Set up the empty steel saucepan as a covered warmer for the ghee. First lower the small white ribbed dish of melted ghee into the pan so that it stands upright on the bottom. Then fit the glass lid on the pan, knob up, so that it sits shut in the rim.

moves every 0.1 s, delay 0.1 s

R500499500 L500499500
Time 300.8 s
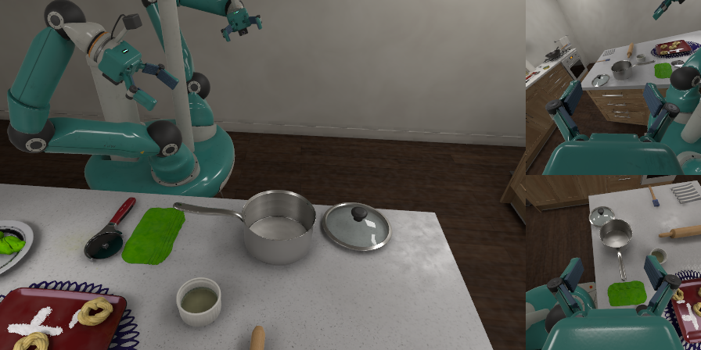C536 R450576428579559483478501402096e367602436 L486576551517510402406532487096e405562608

hold
R502498500500501500500
R504496501500503501500
R507495502500505502500
R511494502500507502500
R514493501500508502500
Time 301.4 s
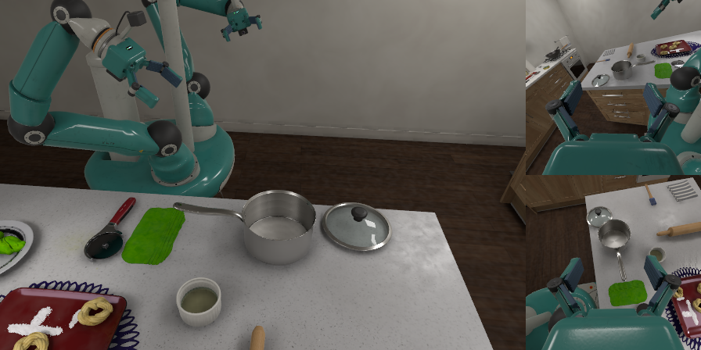C536 R453575429576561479473501404096e367599439 L486576551517510402406532487096e405562608

R518494500500510502500
R521495499500511503500
R524498496501513504500e510468526
R528501492501514503500e516467525
R531506488501514504500
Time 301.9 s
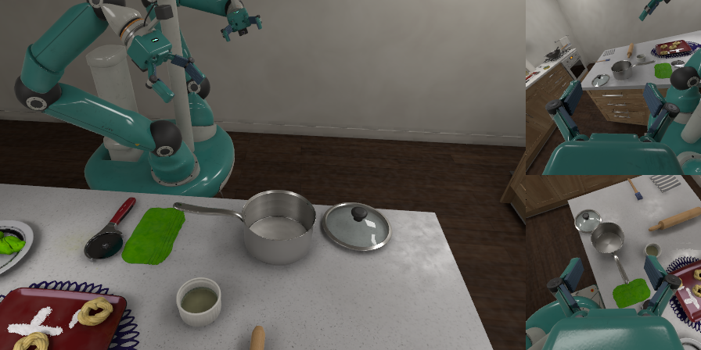C536 R464573428566566464453499412096e370583451 L486576551517510402406532486096e405562608

R531511484502515504500
R531516479502516504500
R530523473503517504500
R527530467503517504500
R522536463504517504500
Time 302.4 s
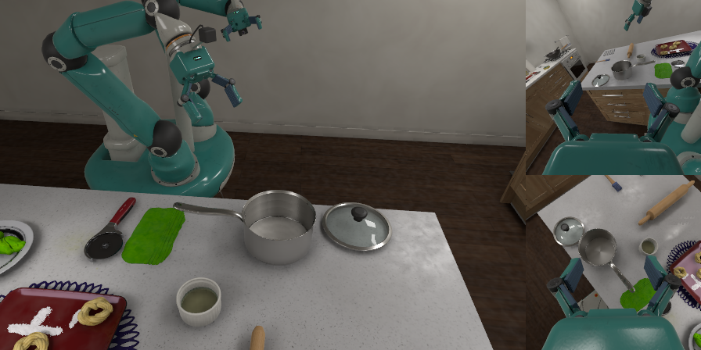C536 R480583416548573450429498429096e386565465 L486576551518510402406532486096e405562608

R516541461505517504500
R509545459505517504500
R502548458505517503500
R496550458505517502500
R490551460505516502500
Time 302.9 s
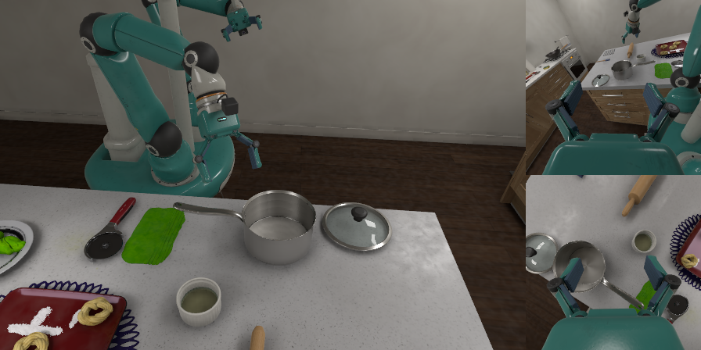C536 R486607394526581447411499455096e410555465 L487576551518510402406532486096e405562608

R484550464505515502500
R480547468504514501500
R478542473504513501500
R478537477504512501500
R480532481503511500500
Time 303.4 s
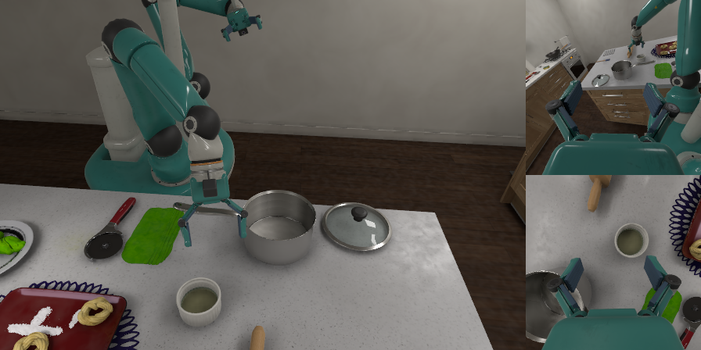C536 R477633376510586451402500480096e425556456 L487576551517510402406532487096e405562608

R482526486502509500500
R485519491502506500500
R490512494501504500500
R495505497
hold
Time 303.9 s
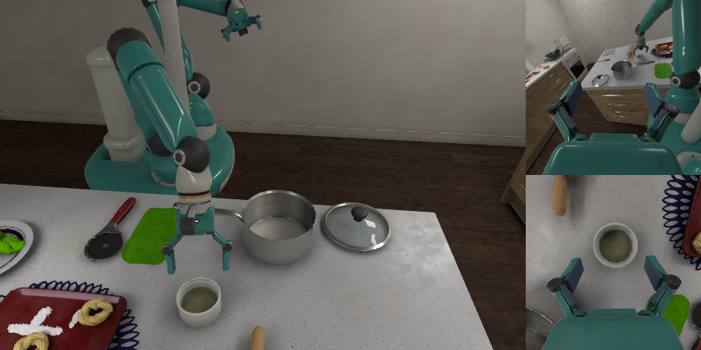C536 R469645370504588453400501493096e430559449 L486576551517510402406532487096e405562608

R499499500
hold
R500499500
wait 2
R500498500
hold
R500498500
hold
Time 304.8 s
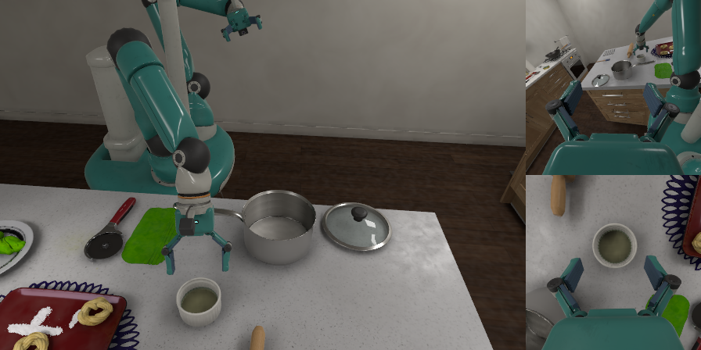C536 R469645370504588453400500493096e430559449 L487576551517510402406532487096e405562608

hold
R500506495
R499514490500501501500
R499520488
R500521488500500500500
R500519489
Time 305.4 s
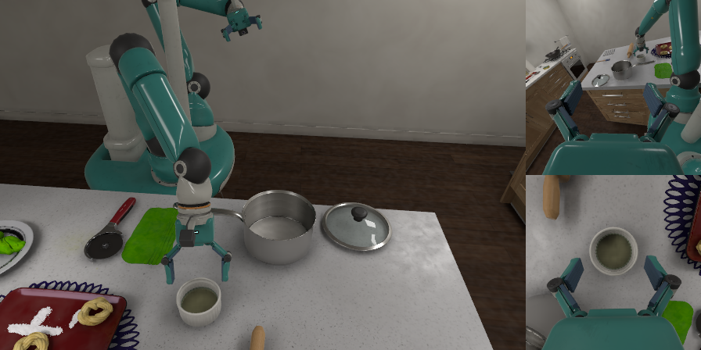C536 R469650367502588453400499494096e432562444 L487576551517510402406532487096e405562608

R500516491
R501513492
R501511493500500500460
R500507496500500500460
R499503499500500500460
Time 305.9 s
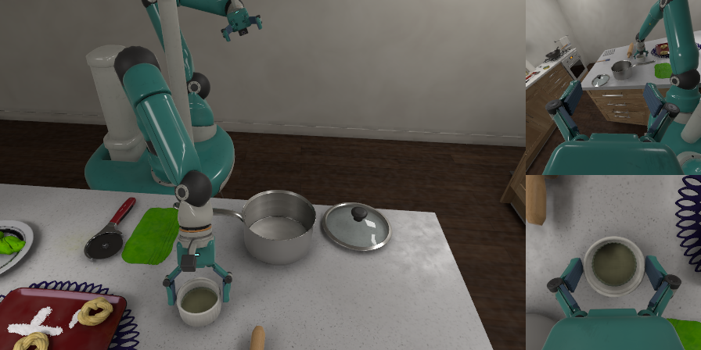C536 R469659362503588453400500493096e435566438 L487576551517510402406532487096e405562608

hold
R500499500500500500460
R501499500500500500490
R500499500500500500490
R500499500500500500490
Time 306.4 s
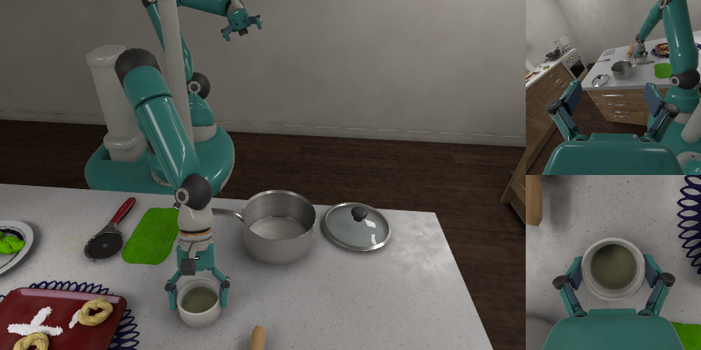C536 R469660361503588453400499493088e436566437 L486576551517510402406532487096e405562608

hold
hold
hold
hold
R500491500
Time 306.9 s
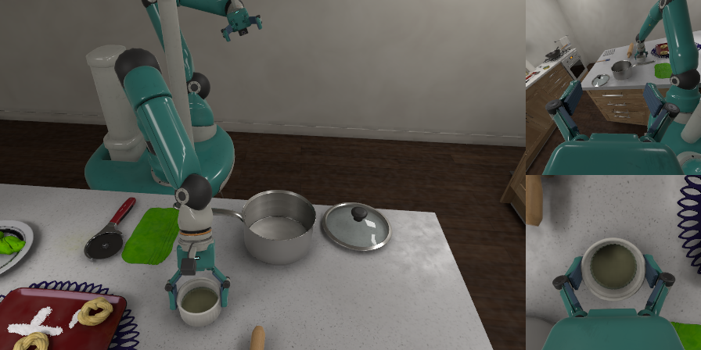C536 R469660361503588453400499493088e436566437 L487576551517510402406532487096e405562608

R500481500
R502471502500499499500
R505466506500498500500
R513467514500496500500
R520471521500494500500
